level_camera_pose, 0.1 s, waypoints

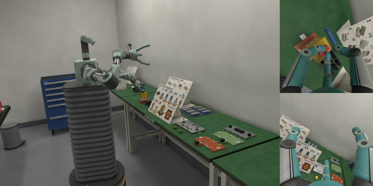R 38 116 1707, 88 7 47, 47 -3 -88, 142, tips 0 -82 147, 71 41 147, -71 41 147. L 3 564 2384, 59 76 25, 70 -65 30, 17, tips 0 25 146, 13 -4 146, -11 -2 145. Base. Camera 1504, -1 24 97, 100 6 0
R510529677588507547547497412142t500500500i500500500m500500500 L501641846559576525570435530017t500500500i500500500m500500500 B500500500

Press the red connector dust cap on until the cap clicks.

L501643846559577525571436530021t500501500i500495502m497494503
